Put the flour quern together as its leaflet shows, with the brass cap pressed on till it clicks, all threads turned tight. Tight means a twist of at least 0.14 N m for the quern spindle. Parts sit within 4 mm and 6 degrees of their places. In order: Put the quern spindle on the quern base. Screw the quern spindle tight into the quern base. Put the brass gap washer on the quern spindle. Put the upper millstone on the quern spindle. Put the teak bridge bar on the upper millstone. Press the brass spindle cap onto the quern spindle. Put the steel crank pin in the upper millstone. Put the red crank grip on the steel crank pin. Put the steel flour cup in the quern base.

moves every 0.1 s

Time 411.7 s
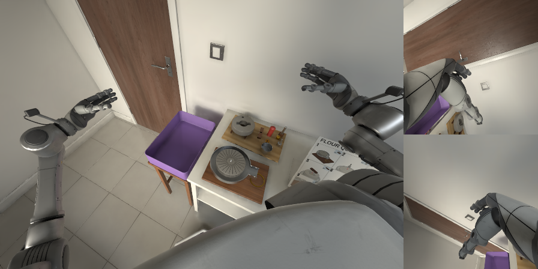C552 R587573367408494539539502592104t509490633i525612635m507613635r489613631e641584238 L414593363590483540534471410104t509510633i525388635m507387635r489387631e397630243

hold
Ri499500500m500495500r500499500
Ri496500500m499469495r499481501
Ri494500500m499443473r499449488
Ri493500499m500446455r500435456
Rm500470454r501455447
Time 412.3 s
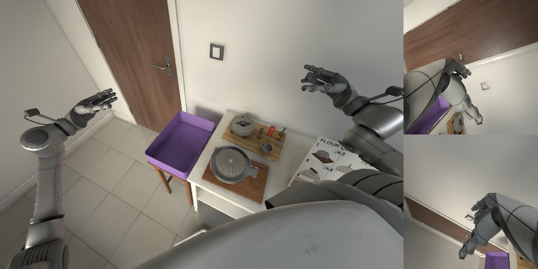C552 R587573367408494539539502592077t509490633i519610635m505556608r488559615e641584238 L414593363590483540534471410104t509510633i525388635m507387635r489387631e397630243

Rm501491477r502484460
Rr501498484
Rm501500496r501499493
R499497498t501503501i500501500m500500495r500501495
R499487499498502498500t501507501i500498500
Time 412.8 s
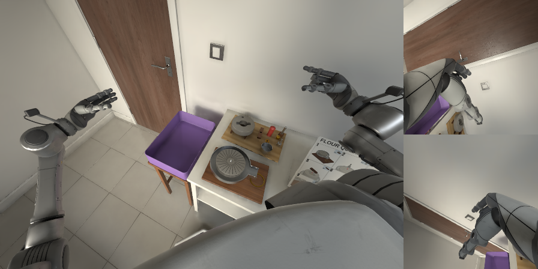C552 R587573367408494539539502592071t509490633i517608636m507547581r489543573e641584238 L414593363590483540534471410104t509510633i525388635m507387635r489387631e397630243

R500477500496504495500t502510501i500495500
R501477502493507492500t502510500i500491500
R502486506491509490500t502509500i500491500
R503505511491509490500t502509500i500490500
R504523515492508491500t502510500i500490500
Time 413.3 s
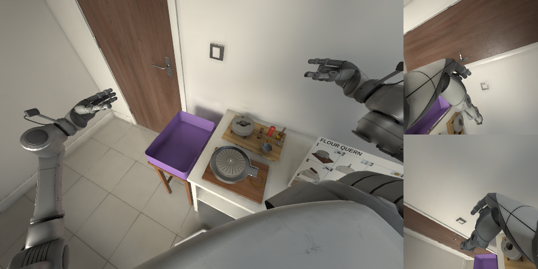C552 R589568371414512550551508586049t511506634i517595636m506547580r489544571e645571241 L414593363590483540534472410104t509510633i525388635m507387635r489387631e398630244

R506537518493508492500t502510500i500490500
R506544519493508492500t502509500i500490500
R507547518492508491500t502509500i500490500e496520519
R507548515492508491500t501508500i499490499e496516519
R508548513492509491500t501507500e496515518
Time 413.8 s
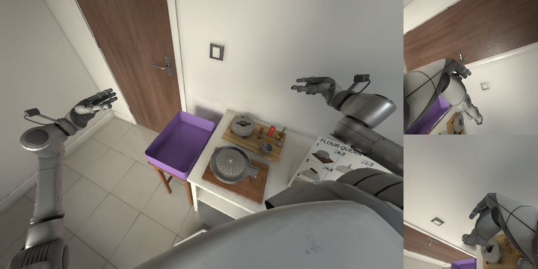C552 R593592381425531558563510577027t514521634i516579636m506547580r489544571e644581249 L414593363590483540534471410104t509510633i525388635m507387635r489387631e397630243

R509549512491509491500t500499500i500498500e495517517
R510549509491509490500t500505499i501490499m500500499r500500499e494517516
R511550507491508490500t500499500i500499500m500500501r500499500
R513550504491508491500t501503500i500499500m500500501
R514549501492508491500t500506499i500495499m500501500r500500499
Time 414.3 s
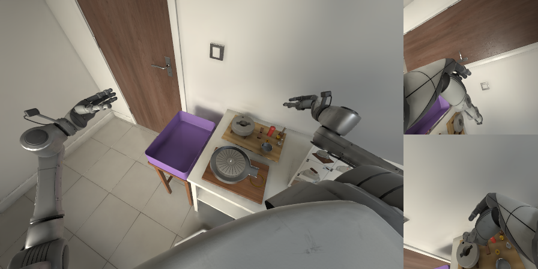C552 R599620386441551562576510564021t514524634i517574635m507547580r489543571e640591256 L414593363590483540534471410104t509510633i525388635m507387635r489387631e397630243

R514549498492509490500t501518496i502482495m500500497r500500497e490520508
R515549496491509491500t500501500i499501500m500500501r500501500e491517508
R516548494491508491500i499508502m500500501e490517506
R517549491492508491500r500500502e489519504
R517548489492508491500e488519503
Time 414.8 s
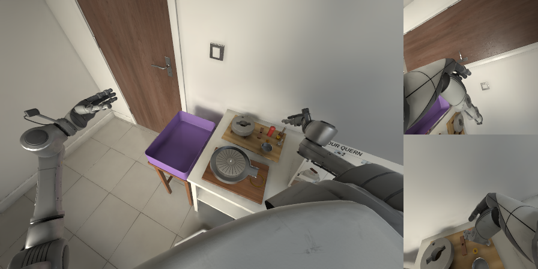C552 R608647385460569561586505551016t515528634i516573635m507547580r489544571e634601258 L414593363590483540534471410104t509510633i525388635m507387635r489387631e397630243

R518548488492508491500e487520503
R518547488492508491500e486520504
R517548488492508491500e485521506
R513546492492508492500e483522510
R509544496493508492500e481522514
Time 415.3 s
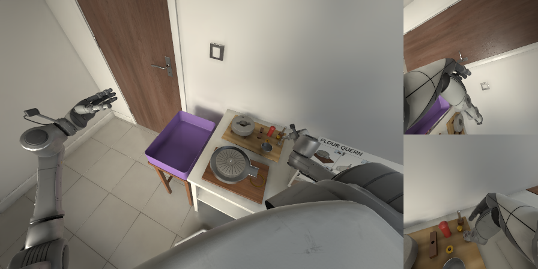C552 R618673379480582554592498538018t515527634i516574636m507547580r489543571e627611260 L414593363590483540534471410104t509510633i525388635m507387635r489387631e397630243

R504536500494506493500
R501525502495504495500
R500513501
R499503499499501499500
hold
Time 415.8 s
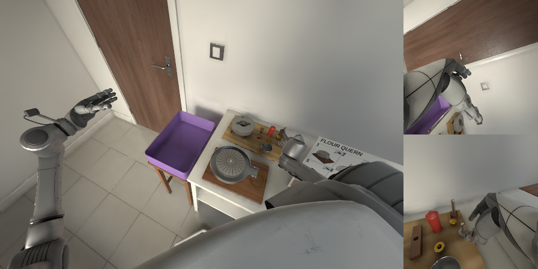C552 R620686380489586549594493533018t515527634i516574636m507547580r489543571e621618265 L414593363590483540534471410104t509510633i525388635m507387635r489387631e398630243

hold
hold
hold
hold
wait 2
R499508502501501500500
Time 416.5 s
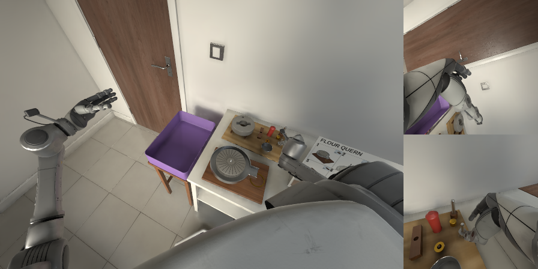C552 R620686380489586549594493533018t515527634i516574636m507547580r489543571e621618265 L414593363590483540534471410104t509510633i525388635m507387635r489387631e398630243

R498518506
R497520508
R498516506
R499512504e493505509
R499510502e494504508
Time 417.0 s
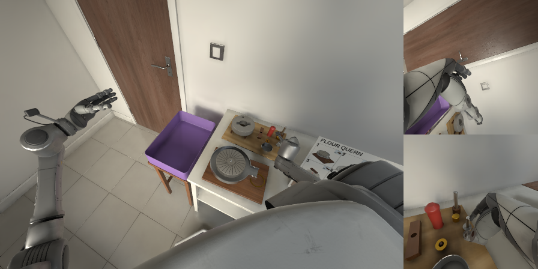C552 R619695383490586550595493532018t515527634i516574636m507547580r489543571e615623269 L414593363590483540534471410104t509510633i525388635m507387635r489387631e398630243

R499505501e495503506
R499502500e497502503
hold
hold
Rt500501501i500498500
Rt501504501i500495500
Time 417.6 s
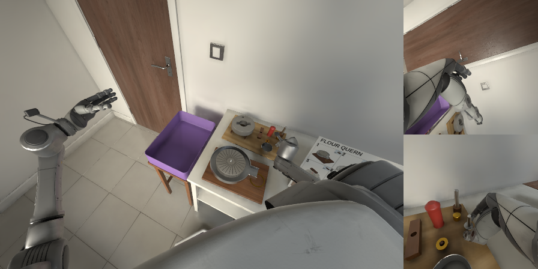C552 R619696384490586550595493532017t515527634i517573636m507547580r489543571e614623270 L414593363590483540534471410104t509510633i525388635m507387635r489387631e398630243

Rt501505500i500494500
Rt501506500i500494500
Rt500500499i500494500
Rt501507498i501493498
Rt502521493i503480492m500500497r500500497
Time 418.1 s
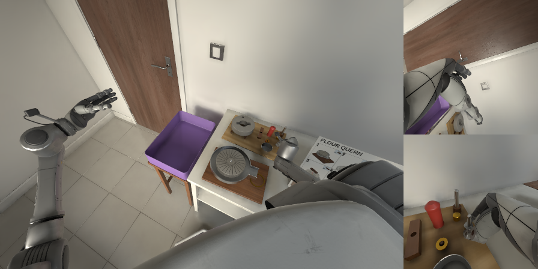C552 R619696384490586550595493532011t515530634i517566636m507547580r489543571e614623270 L414593363590483540534471410104t509510633i525388635m507387635r489387631e398630243

Rt504535487i506470486
R499497498t504537485i506468484m500500496r500500497
R500491498t504537484i506468484m500500497r500500497
R499483498500498500500t504537484m500500497r500500497
R494474497500494500500t504536485m500500497r500500497
